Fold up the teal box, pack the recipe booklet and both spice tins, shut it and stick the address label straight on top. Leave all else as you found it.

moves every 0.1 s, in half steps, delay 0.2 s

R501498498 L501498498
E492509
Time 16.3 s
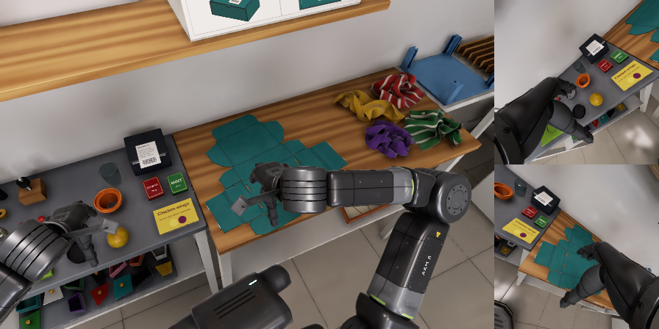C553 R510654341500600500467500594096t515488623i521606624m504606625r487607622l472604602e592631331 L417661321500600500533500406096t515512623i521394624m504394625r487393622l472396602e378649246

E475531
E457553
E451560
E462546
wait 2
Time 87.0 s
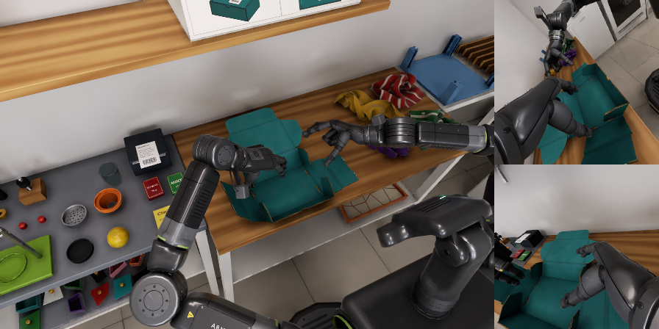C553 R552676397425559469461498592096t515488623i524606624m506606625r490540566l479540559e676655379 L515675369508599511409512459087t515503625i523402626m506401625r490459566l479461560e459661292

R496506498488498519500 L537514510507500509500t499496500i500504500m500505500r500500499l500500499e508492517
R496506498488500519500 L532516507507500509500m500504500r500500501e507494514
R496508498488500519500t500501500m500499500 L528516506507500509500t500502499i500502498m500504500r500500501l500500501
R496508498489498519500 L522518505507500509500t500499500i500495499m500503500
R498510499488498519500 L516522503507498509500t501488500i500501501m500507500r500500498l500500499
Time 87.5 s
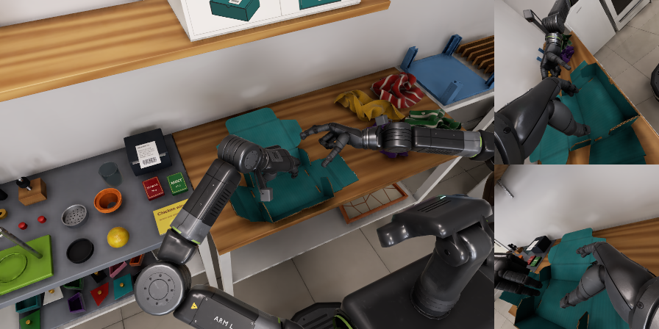C553 R550678397417543463460502592096t515488623i524606624m506606625r490540566l479540559e677661379 L523679372500599517409506460077t515499625i523406626m506407625r490460566l479461559e460659296

R498510499488498519500 L509538500505498509500t500498500i500503500m500502500r500501500l500500501
R499510497488498519500i500499500 L503556497i500503499r500500501
R499512497489498519500 L501576498r500500501l500500501
R499516497488500517500 L499586497i500503500e492534492
R499526497490500513500 L501576498t500494500i500503501m500503500r500500499l501500499
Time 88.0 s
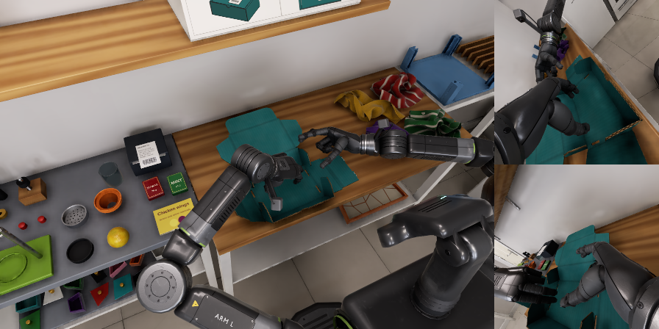C553 R550680397413525458458505591096t515489623i524604625m506606625r490540566l479540559e679669379 L525691372494598520409503459071t515495625i523407625m506411625r490460566l478461560e460663296

R501534498494500508500 L501556498t501485499i500507501m500508499r500500497l501500497
R501540498494500504500 L501542498t500501500i500499500m501500500r500499500l501500500
R502536494492500499500 L499534497i500500499m500496500r500500501l500500501
R507522479496498498500 L499524497t499510500
R512508466502500501500 Lt501511500
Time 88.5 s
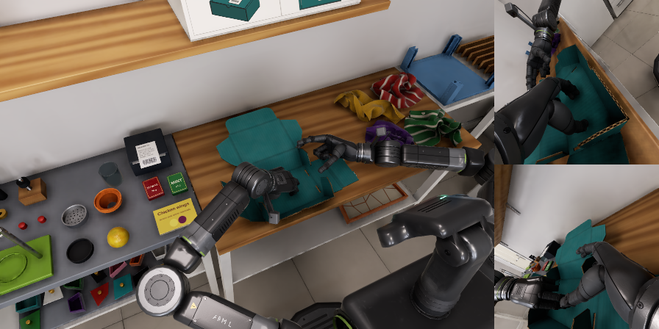C553 R550688397411517457457508590096t515489623i524605624m506606625r490540566l479540559e679678379 L526703372494598521409503459061t514487624i523410626m507413625r490460565l479461559e459668294

R516504459506500502500 Lt502512500
R518504458506500501500 Lt502512500
R518508458504500500500m496497501 Lt503514499
R516512459502500501500 Lt503515499i501499500
R509518469509500504500m495497501 Lt504516499
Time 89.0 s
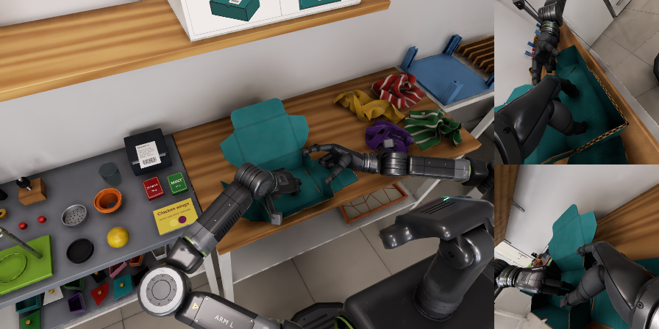C553 R554689388411517457457503590096t515489623i524605624m509607625r490540566l479540559e684686375 L526703372493598520409502459064t513490624i523411625m506410625r490460566l479461560e459668295

R503520482517500507500 Lt504516499
R501516492515500506500m495498500 L490522498498500499500t504516499i501498501
Lt505514499
Rt494501500m495498500
Rt492501500 Lt502496501i500503500m500502500
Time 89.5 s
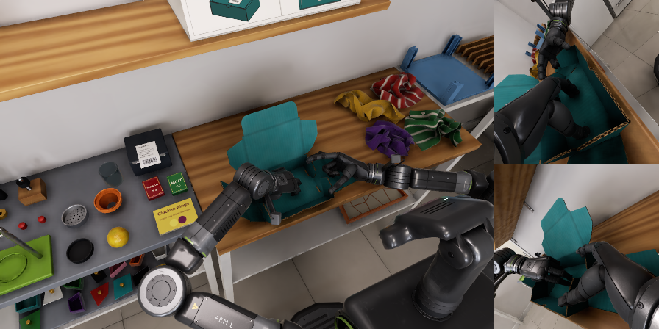C553 R556691383411517459457492590096t521488623i524605624m507606625r490540566l479540559e686694371 L526703372494598521409503459078t514503623i524410625m506410625r490460566l479461560e459668295

R497508501m495497501 Lt501485502i500507500m500506500r500500498l500500498
Rt493510502i500493501m498495501 Lt501474501i499511500m500510499r500500497l501500497
R496508505t495515502i500488501m499490501 L496522500t502470500i499514500m500510499
R494508508501500498500t495517501i500486500m500487500 Lt502474499i500513500m500506499r500500497l501499497
R493508510503500499500t494513500i500488500m499488500 Lt503482499i500509500m500499500r500500497
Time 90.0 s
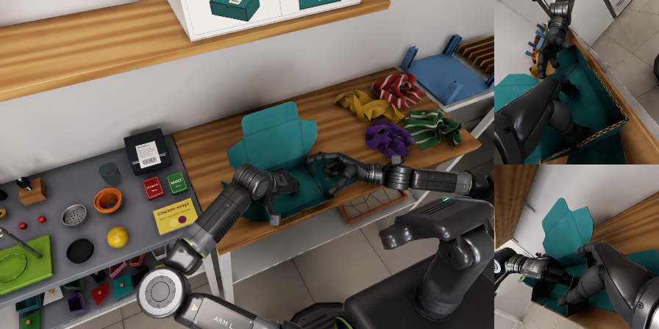C553 R556691383411517458457492590092t521494624i524598625m507604625r490540566l479540559e686694371 L525703372493598521409503459065t512495625i523411625m506420624r490460563l479461557e459668295

R494508508t494511500i500488500m499488500 Lt504492500i500505501m500496501l500500498
R494508508502500501500t493512499i500487500m499487500 Lt504499500i500502500m500494501r500500497l500500498
R494508508502500501500t493514500i500488500m499488500 Lt504502500i500501500m500495500l500500498
R494508508504500502500i500495500m498488500 Lt504504500i501500500m500496500r500499498l500499498
R495508507t494502500i500495500m498488500 Lt504505500m500497500r499498500l500499500
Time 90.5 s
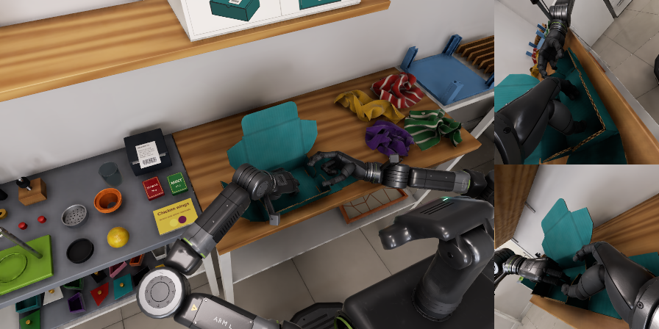C553 R555691385411517459457490590052t521516624i524577625m508588625r490540566l479540559e685694372 L526703372494598521409503459057t511487624i523413625m506416625r490460559l479460554e459668294

R495508507503500499500t495501500m498488500 Lt504505501i501499501l500500501
R495508507503500499500t495498500i500499500m498498500 Lt503505501i501498500m500498500r500500502l500500502
R493508506t496505499i500498500m498499500r500501499 Lt503506501r500500503l500501503
R495508507502500501500t496510498i499495499m499497499r500500497l500500498
R494508508t496512498i499494499m499495499 Lr500500503l501501502
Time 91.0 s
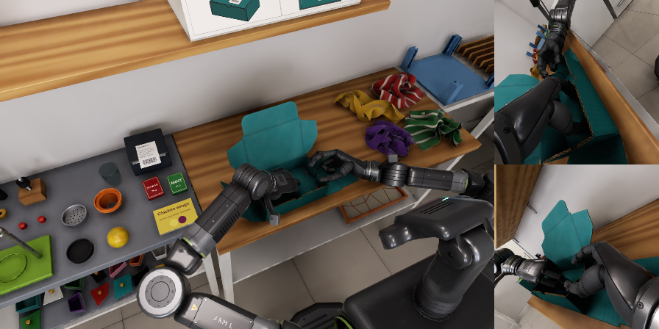C553 R555691386410517459457487589042t520520625i524573625m508581625r490540566l479540559e684694373 L526703372494598521409503459060t512488624i523414625m506412625r490459561l478460555e459668295

R493508510502500501500t496509498i499495499m499495499r500500497l501500497 Li501497500m500499500
R493508510t496506499m499495500r500500497 Ll501500501
R494508508t497501500i500500501r500500497l501501498 Lr500500501l500500501
R495508507501500498500t497497501i501502501m499499501r500500497l500500498 Lt503507500
Rt497495501i501503500l500500498 Ll500500501
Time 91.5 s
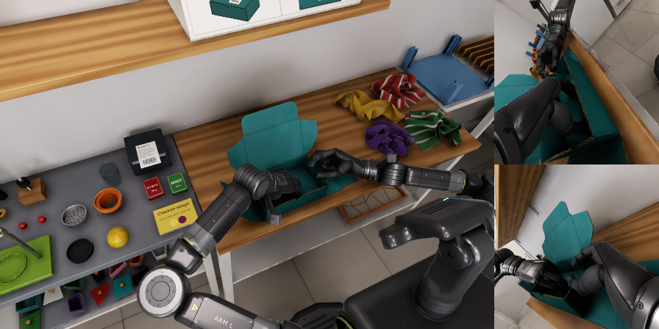C553 R554691388410517459457484589023t519532623i523567624m508574624r490540561l479540556e684695373 L526703372494598521409503459060t512488624i523414625m506411625r490459564l479461558e459668295

Rt497494501i500503500r500501499l500501498
Rt496494501l500501500 Lr500501501
Rt496493501m499501500r500501501l500500502
Ri500501500r500500503l500499503 L494496499
L494454499
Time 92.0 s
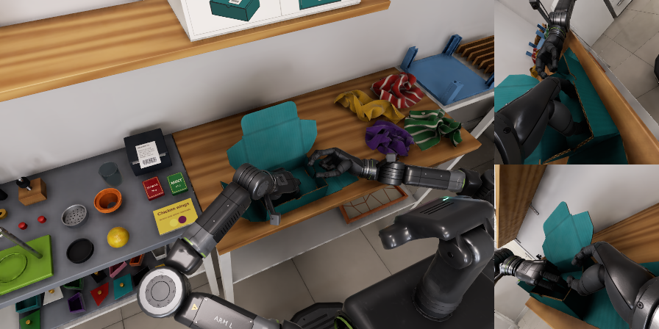C553 R554691388410517459456484588028t519529623i523570625m508574625r490541560l479541554e683695373 L526703372494598521409503459061t512488624i523414625m506411625r490460565l479461558e459668295

Rt496494501m498502500r500500503l501499502 L496410500e508460508
L501384498t501500500i500502500m500502500r500500501l500500501e511446509
Rl500500502 L495398496502502496500e506460501
R500510500t496495500i500501500r500500501 L488428493503504488500t501498500m500501500
Rl500500501 L472454488503504482500t500498500i500502500
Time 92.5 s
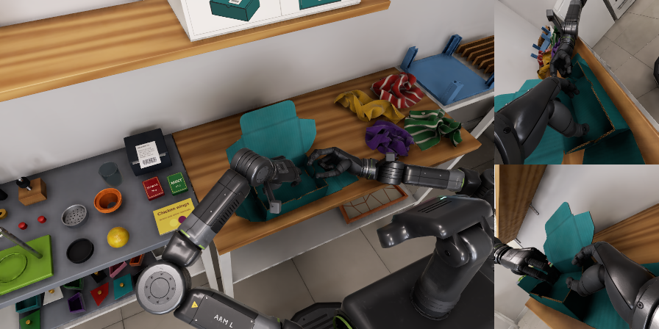C553 R553691388410517459456484588031t519527624i523571625m507575625r491541564l479539557e683695373 L525685372494598520409503459066t515494624i524413625m506413625r490460566l478461559e460660296

L459462484504502480500t500492500i500505500m500503500r500500499l501500499
Rt496495501 L448466480504502480500t500496500i500504500r500499500l501500500
Rt496497500i500499500m499500500 L440468476504504480500t500495500i500504500m500505500
Rt496498500m499499500r499500499l500500499 L437474475504504480500t500496500i500505500m500505500r500500501l500500501
L433478473502504479500m500505500e486518452
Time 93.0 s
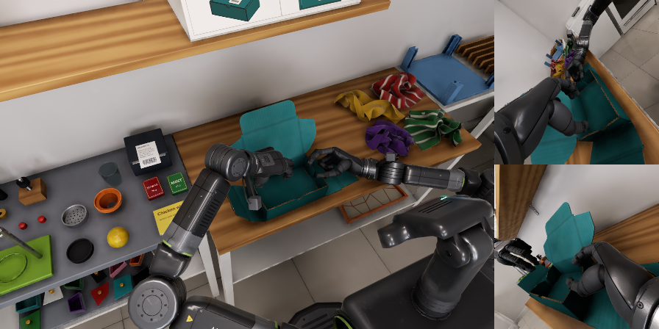C553 R553691388410517459456483588032t519527624i523572625m508575625r491541564l479539558e683694373 L515675368511597524409519462056t515488624i524418625m506416625r490459566l479461559e457664287

Rt496497501m499500500 L431486472503504477500t500496500i500504500m500505500
Rt496496501 L428492471504504476500t500500501i500500501m500501500
L418502467506504472500t500492499i499504500m500503499r500500498l500500499
L406512461506504470500t500499500i500501500m500502500r500500499l500500499
Rt496495500i500501500 L396522459507502468500t500493499i500504500m500504500e494530443
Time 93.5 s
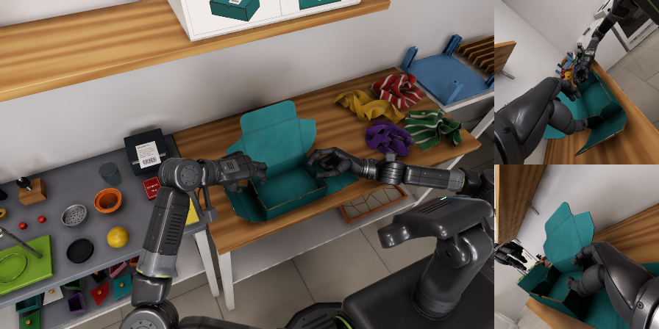C553 R553691388410517459456484588031t519527624i523571625m508575625r490540563l478539558e683695373 L499672362530591527414538467047t515483624i524422626m506422625r490460566l479461560e454670275

Rt496495501r500500501 L396530459507502468500t500502500i500499500m500501501r500500501l500500501e496526453
Rm498501501l501500501 L405540463508504466500
L422552469507504464500i500499500
L459564484506504470500e504550491
L498580499503502484500t500501501e505560498
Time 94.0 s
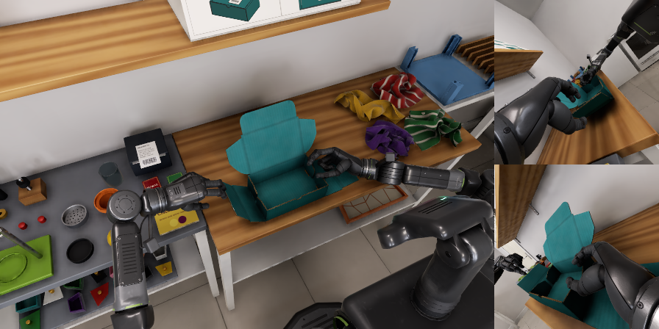C553 R553691388410517459456484588032t519527624i523572625m508575625r490540564l479539558e683695373 L476680353556577532428564472043t515482624i523424625m506424625r490460566l478461560e453678264

L533568514e507556505
Rr500500501 L551538522498500499500i500499500m500499500e505540509
L557496525t500502500i500498500m500498500e504528515
L556470522t500500499i500499500m500499500e505524524
L553458523t500503500i500497500m500497500e504516526
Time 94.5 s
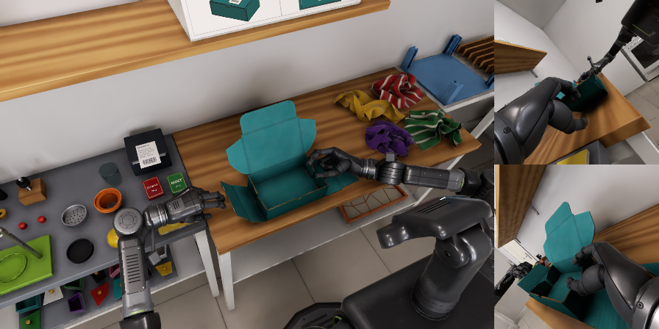C553 R553691388410517459456483588032t519527624i523572625m508575625r490540565l479539559e683695373 L482691355562572532433569473045t515483625i524423625m506423625r490460566l478461560e454689265

L555458524t500501500i500499500m500499500
L561466526t500504500i500496500m500496500
L564474528501500503500t500501500i501500500m500499500
L566488529498500506500t500503500i500497500m500496500
L566500529497500507500t501500500i500501500m500498500
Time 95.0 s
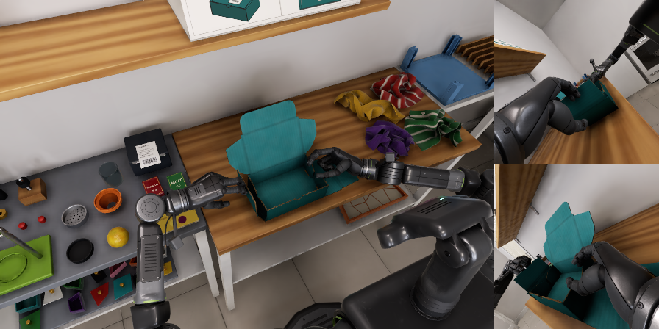C553 R553691388410517459456483588032t519527624i523572625m508575625r490540565l479539559e683695373 L495683362561572532433569473051t515486624i524420625m506420625r490460566l478461560e455691272

L564514528494498515500t500501500i500498500
L559528525489498526500t500499500i499500500e502484531
L547536518486498533500t500497500i500501500m500501500
L538540514484498537500t500492499i500504500m500503499r500500498l500500498
L525534508484498537500t501484498i500508500m500508499r500500497l501500497
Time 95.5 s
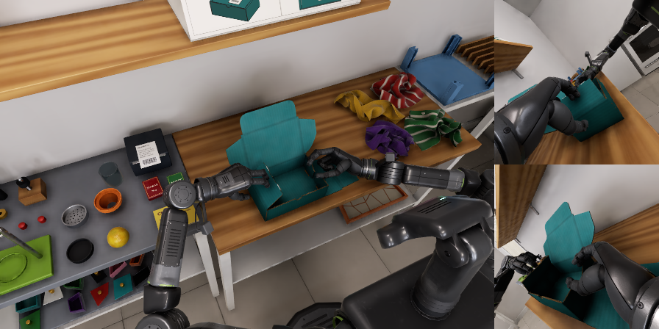C553 R553691388410517459456483588032t519527624i523572625m508575625r490540565l479539559e683695373 L509688368549583526423555468052t515486624i523420625m506418625r490460566l478461560e456689280

L517524505483498539500t502475494i499513498m500513497
L510516502484498537500t502479495i499512498m500512498r500500497l501499497
L510516502486498533500t501488498i499507499m500505499r500500497
L508516501487498529500t500494500i500505500m500503501l500500498
L504522500488498528500t500496500r500499498l500500498
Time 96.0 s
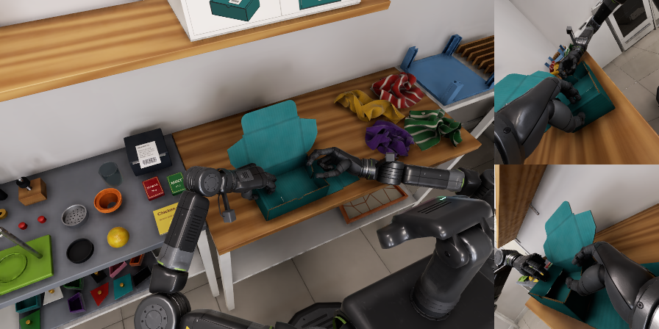C553 R553691388410517459456484588033t519526624i523572625m508576626r490540565l479539559e683695373 L511694369521597515411525461024t516470622i523431624m506431623r490460562l479460556e457683288

L500524500490500524500t500494499i500504500m500503500e504482515
L496524498493500517500t500492498i500505499m500504499
L495516496496500509500t500491498i500506499m500504499r499499499
Lt500491498i500506499m500504500r499499498l500499499
hold
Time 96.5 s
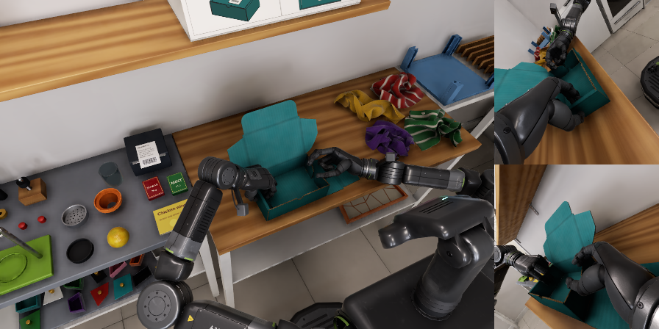C553 R553691388410517459456483588033t520526624i523572625m508576626r490540565l479539559e683695373 L511698368504600508409507459018t515467622i523435624m506435623r490459560l479460554e458679291

Lt501496500i500503500m500502500r500499498l500499498
Lt500499500i500502500m499500500r500499498
R498508499 Lt500501500m500499500
R498498499t495495500i500501500 Lt500501500i500501500
R496490498t495493500i500502500l500500501 Lt501497500i499503500m500501500r500500501l500500501
R496480498t496493500i500503500r500500501 Lt502486496i499508498m500507498
R495478496t498494500 Lt502481494i498511497m500509497
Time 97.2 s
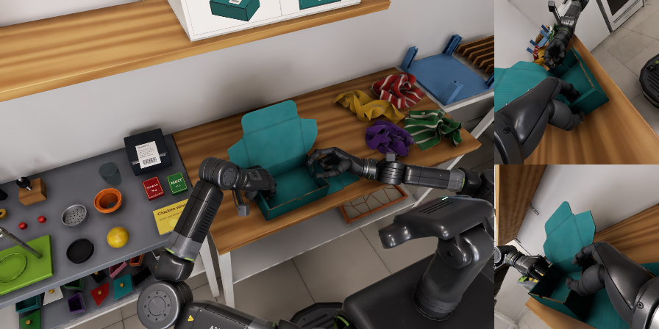C553 R553691389410517459456484589033t519526624i523572625m508575626r490540565l479539559e683694373 L511699368504600508409507459020t515468623i524434625m506433624r490458557l478459552e458679291

R498480495 L498502495499500502500t502480493i498514496m500511497
L498502495t502479492i498514496r500500499
R501496498 L498502495t503478492i499514496m499511497l501500499
Lt503477491m499511496
L497502497497500501500t503475490i498514496
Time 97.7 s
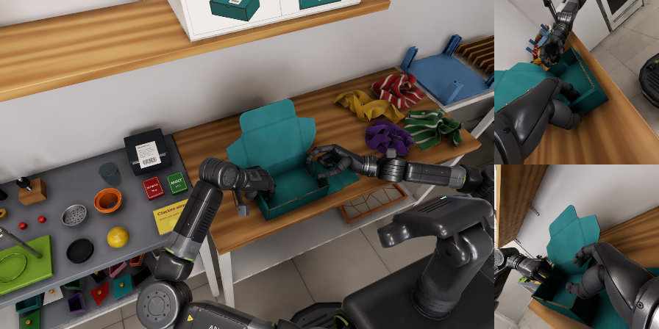C553 R553688388410518459456485589042t515518624i523575625m506575626r490540566l479539560e683692374 L510699368503600508409506459016t515466623i523436625m506436624r490458558l478459553e457679291

L497502497498500499500t503475489i498515495m500512495r500499499
L497500497502500496500t503474489
L496498494504500491500
L496496494505500489500
L497494497505500489500
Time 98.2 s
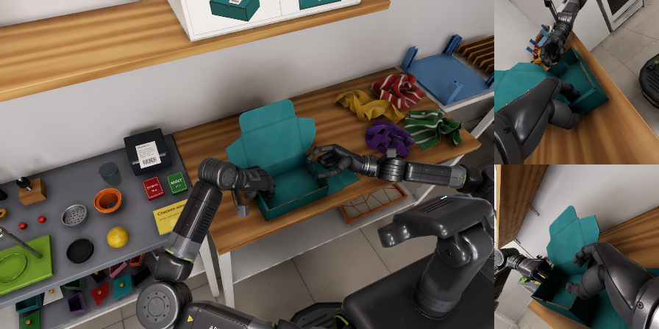C553 R553688388410518459456485589042t515518624i523575625m506575626r490540566l479539560e683692374 L510699368505600508409508459015t515466623i524436625m507436624r490457557l479459552e457679290

hold
hold
hold
hold
Lt504474489i497517494m498515494r500500499l500499499
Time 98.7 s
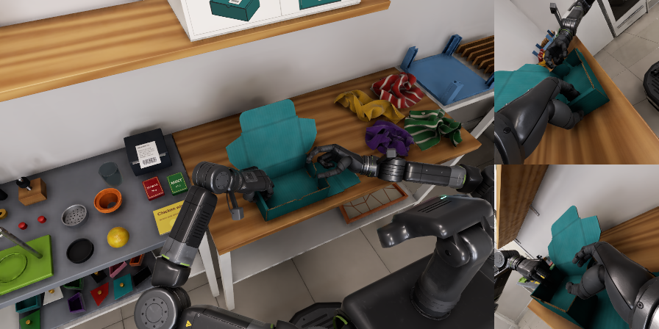C553 R553688388411518459456485589042t515518624i523575625m506575626r490540566l479539560e683692374 L510698368510599510410513459013t515464623i524437625m507436624r490457557l479459552e457680288

L502498496
hold
L502498496t504474489
hold
hold
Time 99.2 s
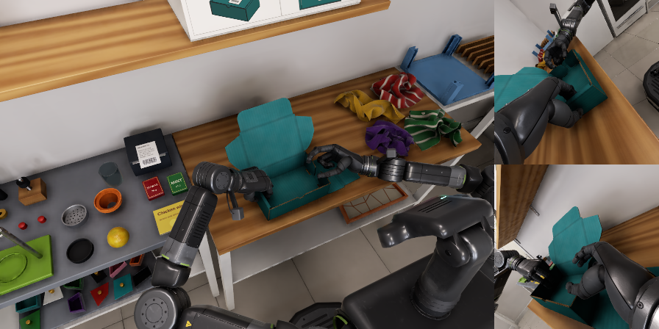C553 R553688388411518459456485589042t515518624i523575625m506575626r490540566l479539560e683692374 L510698367510599510410513459004t515460622i523441624m505441623r490457556l478458551e457680288

Li498514495m500511495
R501496498t500497500i500503500m500503499 Lt503483493i499510497m500508497
R499484497503500493500t500495500i500505500m500505499 Lt501495498i500503499m500502499
R495474496505500483500m500504500e497428518 Lt500501500i500499500m500499500
R488474493509500474500e488406523
R482486490512502466500e479406524 L503498497
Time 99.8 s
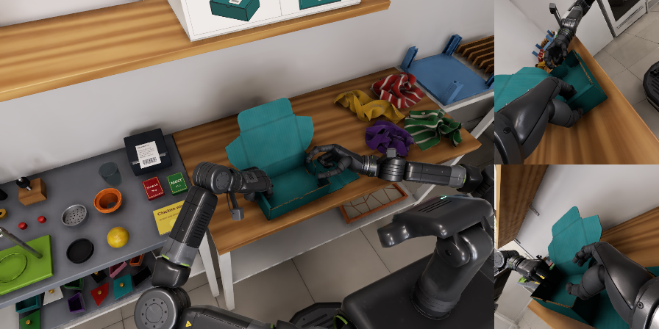C553 R552686388411521459456485588049t515515624i523579625m506579625r490540566l479539560e683686376 L510698367510599510410513459005t515461623i524441624m505441624r490457556l478458551e457680288

R475492487514502462500
R470494483514500462500 L503500499m500501499
R467492481514500462500 Lt500498499i499502499
R465492480516500463500 Lm500502499
R465492480516500463500 L502500496500498500500t500497499
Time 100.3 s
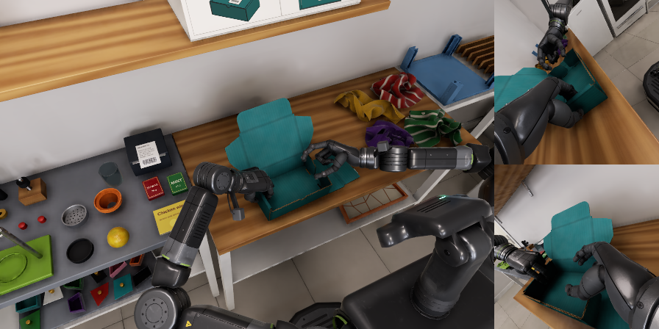C553 R547685386421549463453489587052t515513624i523580625m506580625r490540566l479539560e674666381 L510698367510599510410513459008t515463623i524439625m505440624r490457556l478458551e457681288

R466494483513500464500t500497500i500503500m500503500e434430513
R470498485512502466500t500496500i500504500m500504500 Lt500501501i500498501m501498502r500503510l501503508
R474506484511502474500m500504500 Lt501497500i501500500m501499501r500502508l501503507
R483522488506500485500 Lt501496499i500502500m501501500r500500502l500501502
R490534493 Lr500500497l500500498
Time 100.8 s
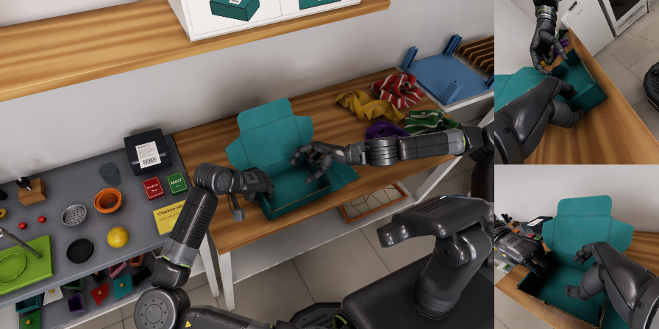C553 R540685382439574471451493587057t515510624i523583625m506583625r490540566l479539560e659651384 L510698367510599510410513458009t515463623i523439625m506439624r490459561l479460555e457681288

R494542498 L504498500t500499500i500501500m500501500r500500497
R495540496t500498500i500503500m500502500 L504498500500498500500t500501500r500499498l500499499
R498526495t500492500i500508500m500508500 Lm500499500r500499500l500499500
Rt500490500i500510500m500510500 Lt500501500m500499500r500500501l500500501
Rm500508500 Li500499500r500501502l501501502
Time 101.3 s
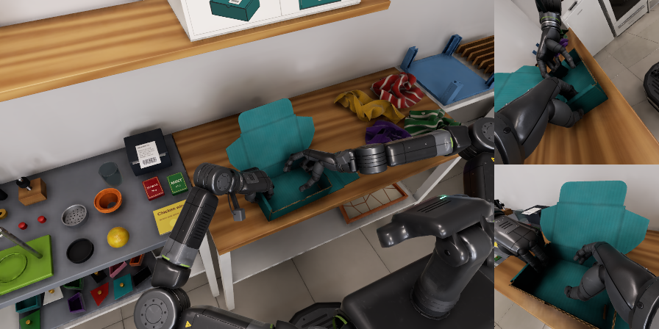C553 R537694381442577472450494587062t515509624i523585625m506585625r490540566l479539560e655656387 L511698367510599510410513458009t515463623i524439625m506439625r490458560l478460554e456681288

Lt500501501r500501503
Lt500503501l500500502
Ll500500502
Lt500504501m500500501r499500503
Ll500500502
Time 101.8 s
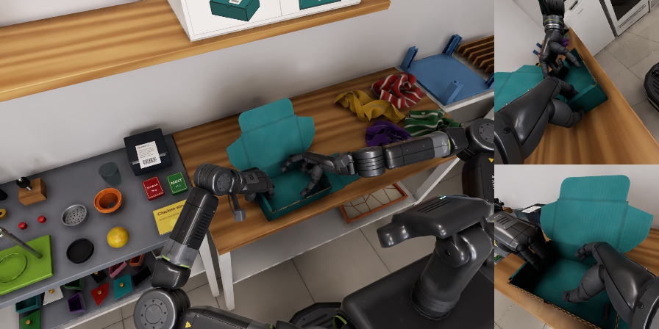C553 R537694381442577472450494587080t515499624i523594625m506595625r490540566l479539560e655656387 L510698367510599510411513457012t515466624i524438625m506438625r490459563l479460557e456681288

Lt500502500r499500504
Lr500500504
hold
Ll501501501
hold
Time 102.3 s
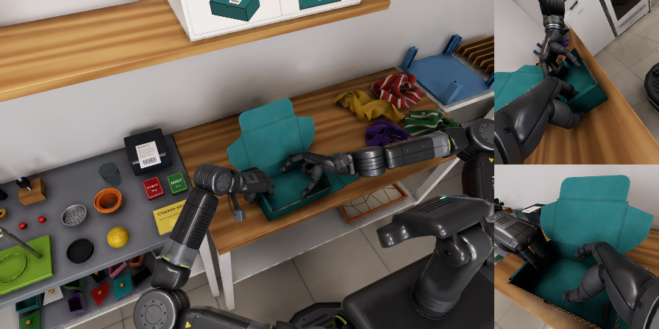C553 R537694381442577472450494587080t515499624i523594625m506595625r490540566l479539560e655656387 L510698367510599511411514457015t515468624i524438625m506438626r490460567l478460559e456681288

Rt500504500i500495500m500497500
Rt500506500i500494500m500495500
Rt500506500i500494500m500495500
Rt500501500i500498500m500499500 Lr501500500
Rt500507501i500495501m500497500r500500499l500500499
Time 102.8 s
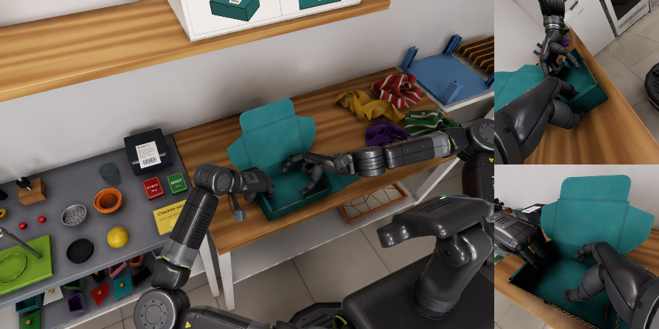C553 R537694381442577472450494587070t515504624i523589625m506590625r490540566l479539560e655656387 L510698367510599511411514457015t515468624i524438625m506438626r490460567l479461560e456681288

Rt500502500i500499500r501500500l500499500 Lr500500499
Rt500505500i500497500r500500499l501500500
Rt500498500i500502500r500500501l501500500
R501492498t500501500i500499500m500497500 Lt500497500i500502500m500504499
R503474499t500503500i500497500m500498500r499500500e502478494 Lt500495500i500503500m500506499
R506454501t501511500i500494500m500495500r500500498l500500498 Li500503500m500505500
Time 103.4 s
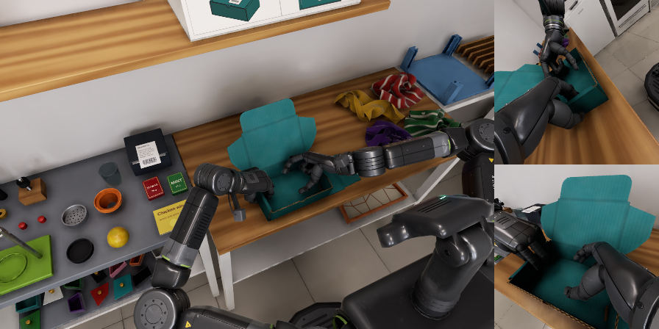C553 R537694381442577472450494587064t515508625i523586625m506587625r490540566l479539559e655656387 L511698367510599511411513457015t515468624i524438625m506438626r490460567l479461560e456681288

R508442501t500502500i500498500m500498500r500500499l499500500 Lt500496500i500504500m500499500
R506444501t500498500i500501500m500499500r500500501l500500501 Lt500496500i500504500
R504464500m500501500 Lt500499500i500499500m500502499
Rr500500501 Lt501487495i499505498m500509497r500500498l500499498
Lt503476489i498511495m499514494r500500497l500500497
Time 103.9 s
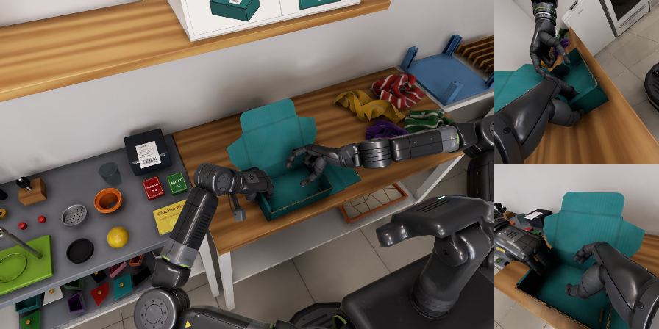C553 R538684381442577472450494587057t515511625i523583625m506584625r490540566l478539559e657649384 L511698367510599511411513457008t515463625i524441626m506440625r490460566l479461560e456681288

Lt504470485i497515493m499516492
Li497514494r500500497l501500497
Lt503477490i498511496m499513494r500500497
L501500498t502482492i499509497m498511495l501499498
Lt502485494i499507498m498510496r500500497l500500498
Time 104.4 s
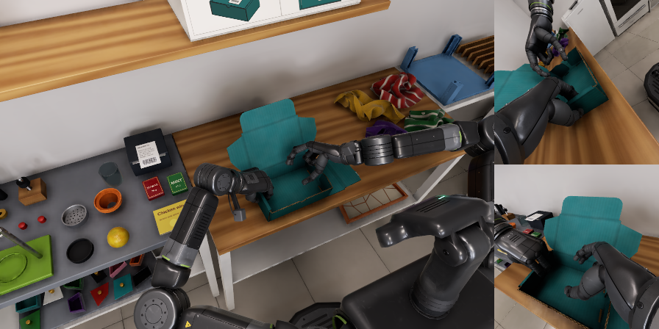C553 R538683381442577472450494587059t515510625i523584625m506584625r490540566l479539560e657649384 L510699367510599510410513457004t515461624i523442624m508442625r490460563l479461556e456681288

L503502499t502487495i498506498m498509496l500500498
L503508499498500504500t502488496m499508497r500500497l500500498
L503518499495500511500t501489496m499507497r500499497l500499498
R500498500 L503526499494500515500t501490497i500505499
L503532499492500514500t501491497l500499499
L503538499492500509500i500504499m499506498r499499499l500499499
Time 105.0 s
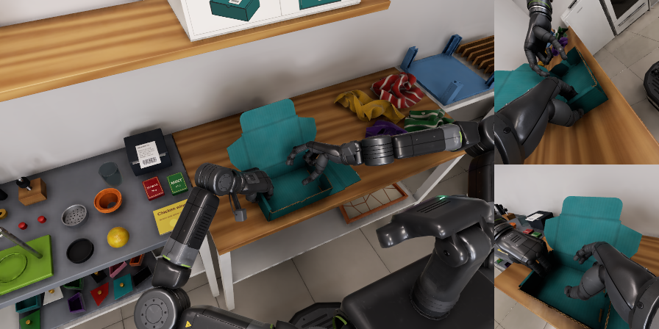C553 R538683381442577472450494587059t515510625i523584625m506584625r490540566l479539560e657649384 L511699367506599510410510457005t515462623i523442625m507442625r490459557l479460552e457680289

L501542498492500508500r499498500e501502503
R500498500 L501544498493500506500t501490497
L500542496t501490497
Li499502499
hold
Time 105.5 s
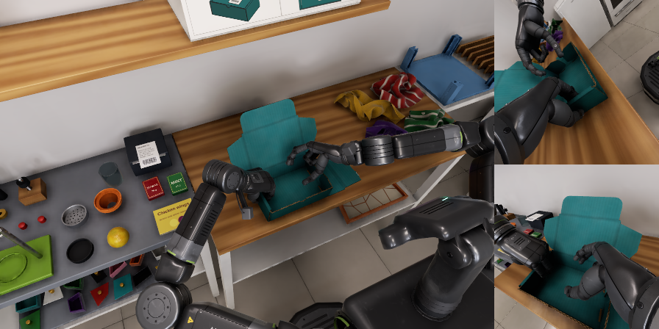C553 R538683381442576472450494586059t515510625i523584625m506584625r490540566l479539560e657649384 L511700368499600509410503457005t515464624i524444625m506444625r490457554l478459551e457678291

hold
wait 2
L498524495t501492498m500503499r500500502
L498514495t500498500i500501500m500501500r500500501
L500502496t500501500i500499500m500499500r500500501
L500490496m500500499r500500501
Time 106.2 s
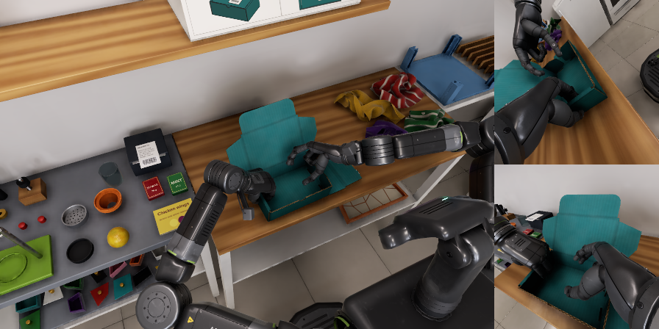C553 R538683381442576472450494587059t515510625i523584625m506584625r490540566l479539560e657649384 L511700368498600508410502457006t515464624i523444624m506444625r490457553l478459551e457678291

L499468497t500501500m500500499r499500500
L501446498t500501500i500498500m500499500r500500499
L503428497t500505499i500494500m500494500r500501500
L503428497t500511500i500488501m500487501r500501503l501502503
L503450499t500515500i501483501m500483501r500502507l501502505
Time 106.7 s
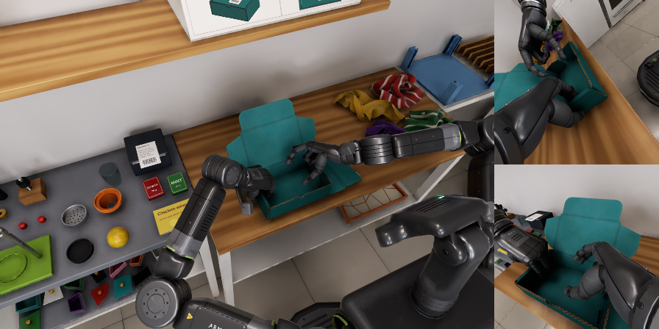C553 R538683381442577472450494586059t515510625i523584625m506584625r490540566l479539560e657649384 L510694367499600506410502457010t515467625i523442624m506442625r490457554l478459551e458675293

L502478501l500501504
L501496498l500500502
Li500498500r500501505l500500502
hold
L502506494502500496500t501498500i500502500m500502500r500500504
